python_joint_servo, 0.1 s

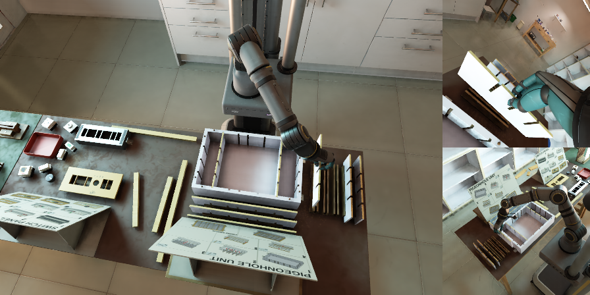R joints 6 30 39 92 20 48 -75, 444 286 183, -1 1 -100, 1 100 1, 0, tips 12 34 104, 18 47 105, 3 47 105. Torso joints 543. Base. Camera 877 96 1079, -45 -15 -88, -17 98 -8
arm.servo_j([0.100, 0.528, 0.676, 1.598, 0.352, 0.838, -1.305])
arm.gripper.move(0.000)
arm.move_thumb(0.012, 0.034, 0.104)
arm.move_index(0.018, 0.047, 0.105)
arm.move_middle(0.003, 0.047, 0.105)
torso.move(0.543)
base.move(0.000, 0.000, 0.000)

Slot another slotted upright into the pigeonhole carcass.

arm.servo_j([0.325, 0.432, 0.718, 1.743, 0.452, 0.903, -1.493])
arm.move_thumb(0.018, 0.067, 0.084)
arm.move_index(0.016, 0.025, 0.093)
arm.move_middle(0.004, 0.035, 0.098)
